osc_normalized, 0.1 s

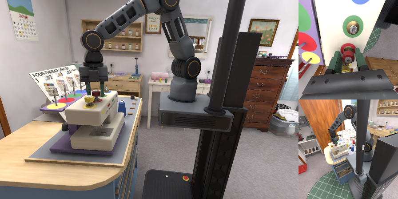R 432 226 234, 0 0 -100, -92 -40 0, 37. Base. Camera 179 744 406, 8 -94 -33, -99 -10 5

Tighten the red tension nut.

[0.000, -0.004, 0.001, 0.000, 0.001, 0.339, 0.22, 0.000, 0.000, 0.000]
